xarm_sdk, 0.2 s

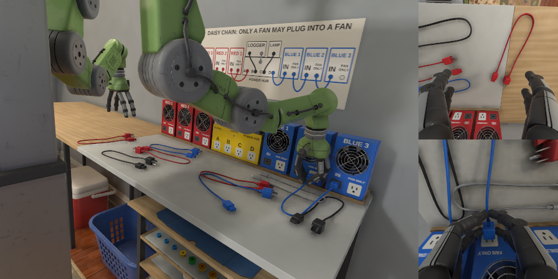R 594 -319 48, 20 -1 -98, 4 100 0, 0, tips 19 -5 147, 18 6 148, -18 18 146, -18 -16 146. L 365 454 155, 9 0 -100, 0 100 0, 126, tips 18 74 147, 18 -74 147, -18 -74 147, -18 74 147. Base. Camera -192 -529 344, 75 62 -26, 65 -75 9
right.set_servo_cartesian([594.4, -319.4, 47.7, -179.8, 11.3, 178.0])
right.set_gripper_position(0)
right.move_thumb(18.5, -4.5, 146.5)
right.move_index(18.4, 6.4, 147.9)
right.move_middle(-18.4, 18.0, 146.1)
right.move_ring(-18.4, -16.2, 146.1)
left.set_servo_cartesian([364.9, 454.4, 155.3, -180.0, 5.0, -180.0])
left.set_gripper_position(850)
left.move_thumb(18.4, 74.0, 146.6)
left.move_index(18.4, -74.1, 146.5)
left.move_middle(-18.4, -74.1, 146.5)
left.move_ring(-18.4, 74.1, 146.5)
base.move(0.0, 0.0, 0.0)

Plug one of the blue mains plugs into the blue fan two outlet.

right.set_servo_cartesian([595.6, -319.4, 47.9, -179.7, 11.4, 178.2])
right.move_thumb(18.5, 16.5, 133.5)
right.move_index(18.4, -27.6, 125.9)
right.move_middle(-18.4, -12.0, 131.1)
right.move_ring(-18.4, 13.7, 130.1)
left.set_servo_cartesian([365.4, 454.5, 155.0, -179.9, 5.0, -180.0])
